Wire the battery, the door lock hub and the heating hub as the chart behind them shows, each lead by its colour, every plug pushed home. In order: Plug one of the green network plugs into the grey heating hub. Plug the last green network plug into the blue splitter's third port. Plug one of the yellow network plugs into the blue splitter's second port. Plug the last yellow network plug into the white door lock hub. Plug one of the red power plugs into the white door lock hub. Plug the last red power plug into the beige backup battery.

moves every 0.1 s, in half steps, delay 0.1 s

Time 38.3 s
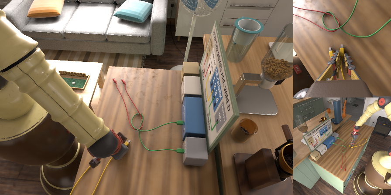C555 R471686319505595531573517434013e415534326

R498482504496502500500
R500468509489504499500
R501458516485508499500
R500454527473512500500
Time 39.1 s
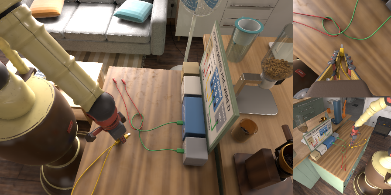C555 R471675327508600502564496423013e404521345

R492486539469516496500
R490486538468516493500
R490484538468516493500
R494486539464518491500
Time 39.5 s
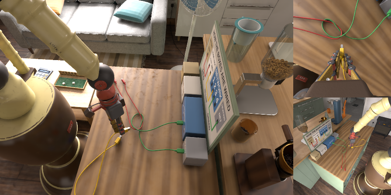C555 R469673335511597478555476420013e400520356

R506486543459520489500
R525492545454522484500
R552496548452522481500
R577504547451522478500
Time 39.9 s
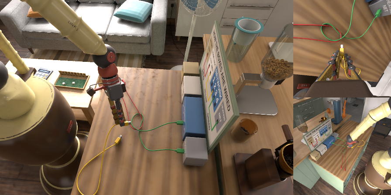C555 R473671345514585449540448425013e406528370

R598508546451520478500
R604512542452518476500
R604512538452514474500
R600512533454512475500
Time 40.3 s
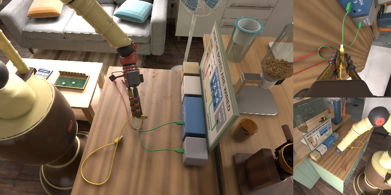C555 R493673355515560421521420444013e427550388

R592514530456508476500
R586518524460506478500
R575522515461504483500
R563524504466502488500
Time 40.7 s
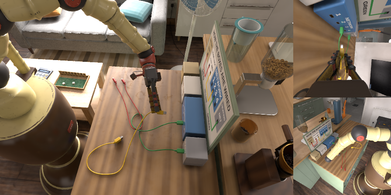C555 R512676362517531406504405469013e442576399

R547526494470500492500
R534522490478498496500
R522514491485498499500
R512508493491500500500
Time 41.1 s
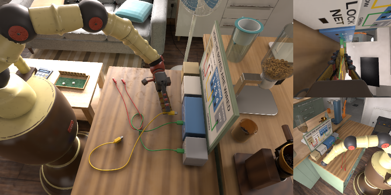C555 R522681362517511402499401488013e449593401

R504502493496500500500
R500500496
hold
hold
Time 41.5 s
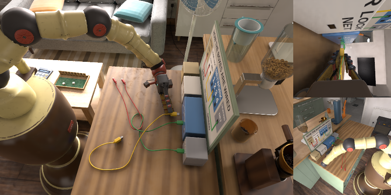C555 R523682362518508402499400492013e450595401

hold
R497496496
R498496495
R498496495
R498496495
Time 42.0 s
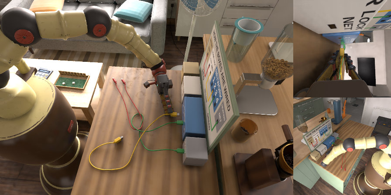C555 R524682361517508402499400491013e450595401

R497496496
hold
hold
R499496497
R504498497
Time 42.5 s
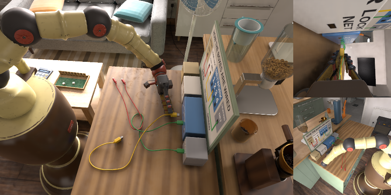C555 R524682361517508402499400491013e450595401

R508498497
R511498496
R511496496
R508496497
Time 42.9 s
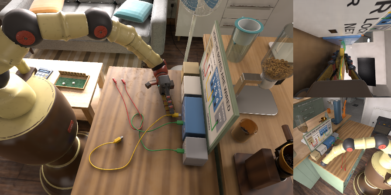C555 R526682361517508402499400491013e451597400

R508496497
R508496497
R511496496
R512496497
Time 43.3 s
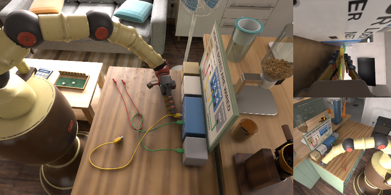C555 R527682361516508402499400492013e451598400

R515496496
R520496496
R525496494
R500496496500498500500
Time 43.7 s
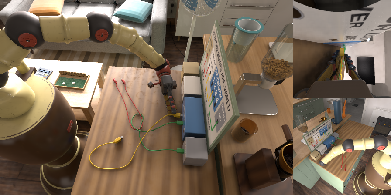C555 R528682361515508401499400492013e452600400

hold
hold
R496492498501498498500
R498492499
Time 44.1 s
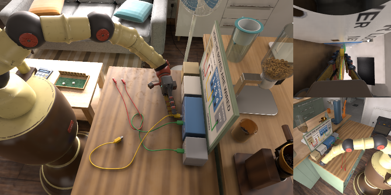C555 R528683360516508402499400492013e452599400

R498494499
R498494499501498498500
R496494500
R494494499
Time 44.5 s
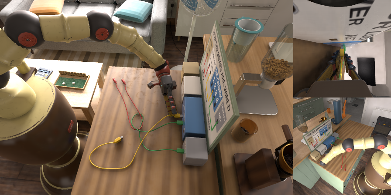C555 R528682360517508402499400491013e451598400

hold
hold
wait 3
R496496500
hold
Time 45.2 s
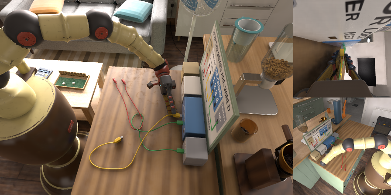C555 R527682361517508402499400491013e451597400

hold
hold
R499496497500498500500
R496496498500494500500
R496496498500492500500
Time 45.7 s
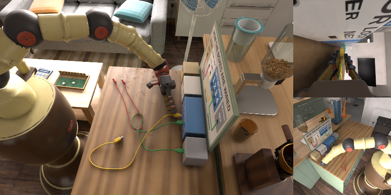C555 R527682361519508402499400491013e451596400

R496496498500490500500
R501496498501492498500
R505498498
R508496497
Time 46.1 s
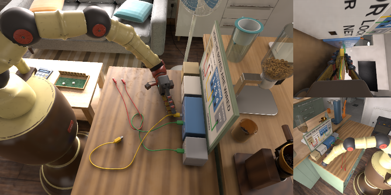C555 R528682361524508403499400491013e450595400

R510496498
R512496495
R513496495
R516496495500498500500
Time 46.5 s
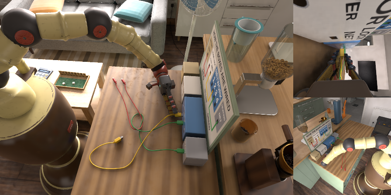C555 R529682361523508403499400491013e451596400

R516496495
R519496494
R521496494
R521496494
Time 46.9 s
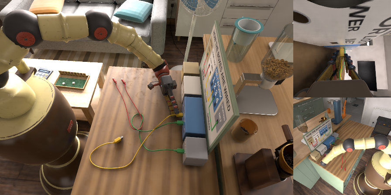C555 R531682361522507403499400492013e452598400

R499496497500498500500
hold
hold
R499496497503500499500
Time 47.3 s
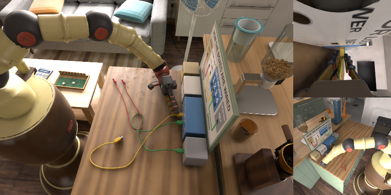C555 R531682361523507403499400493013e451598400

hold
hold
R497496496503498499500
R495496497
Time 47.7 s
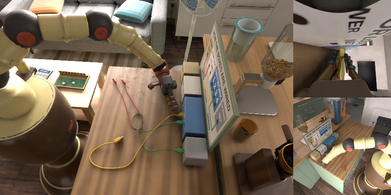C555 R531682361523508403499400492013e451597399

hold
hold
R495496497500500500514
R495496497500500500511
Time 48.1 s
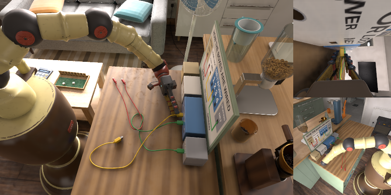C555 R531682361524508403499400491013e451596399

hold
hold
R498496499
hold
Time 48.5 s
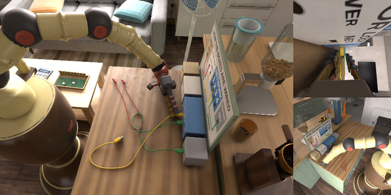C555 R530682361524508403499400491026e451596399

R497496501
R495494506
R486488515504500500500
R473478523513500502500
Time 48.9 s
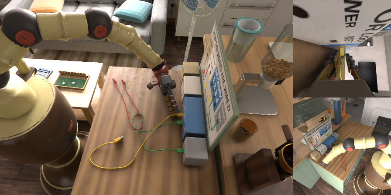C555 R529682362524509403499400490024e450595400

R458462522524500505500
R441450516537500511500
R430448501546500516500
R424458483553498519500
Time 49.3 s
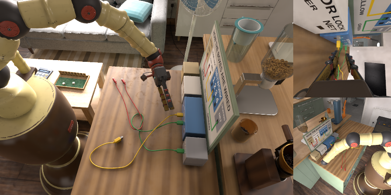C555 R519674366524532408506405469024e440571399

R422474464554494522504
R423486453556492523500
R422496446555488525500
R425500443556486523500
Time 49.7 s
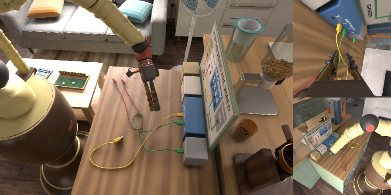C555 R503671357522567429523425438027e424544383

R424502441554484522500
R424502441555484520500
R427502444552484517500
R436500449547484514500
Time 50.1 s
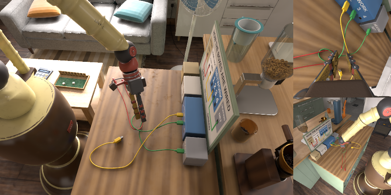C555 R488672346519590461540457419028e409528365

R442500454543484512500
R451502458538486510500
R455504460532488507500
R457504461530488506500
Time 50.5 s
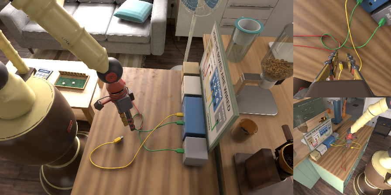C555 R478673337515598489551482416028e404522353

R456504463530488506500
R454510462533486505500
R453516464535486506500
R457522465534486503500
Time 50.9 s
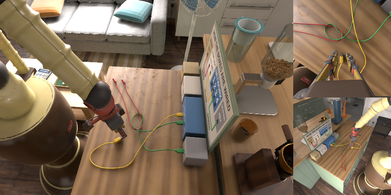C555 R468675330511599513559504419028e403522342

R463524471529488501500
R472522480520492501500
R481514489511494501500
R491506496
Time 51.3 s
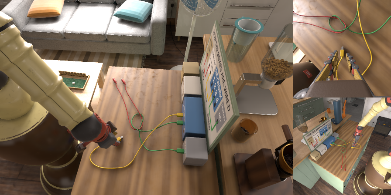C555 R463680325509595529564517425028e405527332

hold
R496496503500500500500
hold
hold
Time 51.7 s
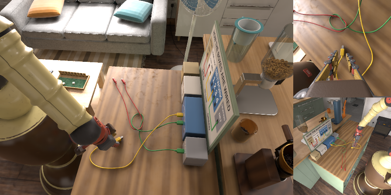C555 R462680325509595530564517425028e405527332

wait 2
R499498502
R499500502
hold
R499498502
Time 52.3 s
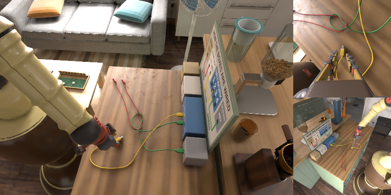C555 R463681325509595529564517425028e405527332

hold
hold
R497498501500506500500
R495498502500512500500
R494500504500520500500
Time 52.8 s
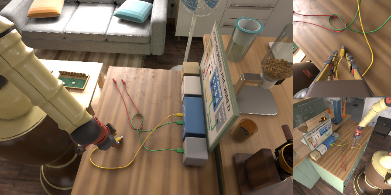C555 R462681325510595529561517423028e405527332

R494500504500524500503
R494500504500528500500
R492500503500528500500
R494504504500522500500
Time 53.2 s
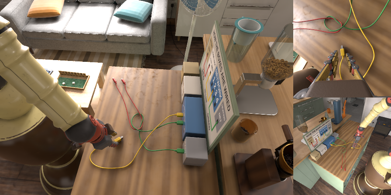C555 R462681326515595527545517413031e403526333

R495510502500516500495
R497516501
R497518501
R497516501500500500506
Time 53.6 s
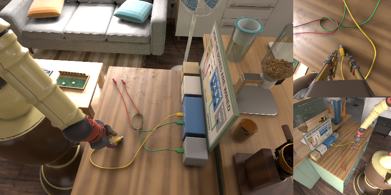C555 R461685326517595526539518410031e404528333

R497512501
hold
hold
hold
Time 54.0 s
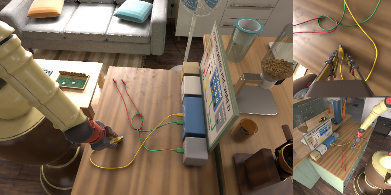C555 R461686326517595526539517410027e405529332

R497500501500500500473
hold
hold
hold
hold
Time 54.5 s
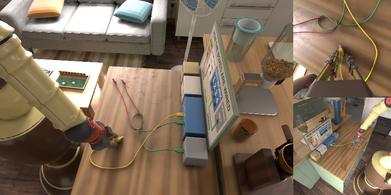C555 R461687326517595525539517409018e405529332

hold
R499498502
hold
hold
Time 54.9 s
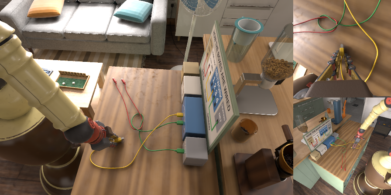C555 R461687326517595526539517409013e405529332

hold
R498492504498500499500
R501484507496500500500
R505468513489502499500
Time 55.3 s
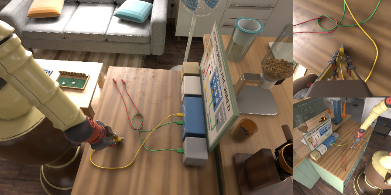C555 R461685326517595524539516409013e404528333

R505458522485504499500
R504458533478506500500
R500466540475506501500
R503472544473506500500
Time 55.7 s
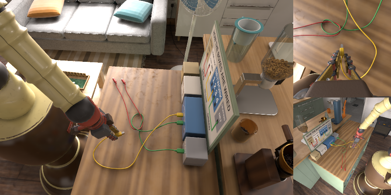C555 R462678332518598509535503407013e399520344

R503478539476506499500
R501486534481506497500
R499490529483506498500
R499490529485504499500
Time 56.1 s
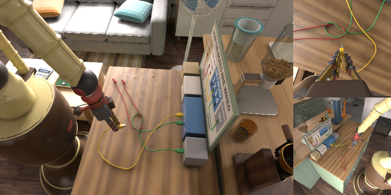C555 R463675340519598494532488406013e398517352

R499490529485504499500
R497490530483506498500
R498490532481506497500
R502488546472508498500e507510550
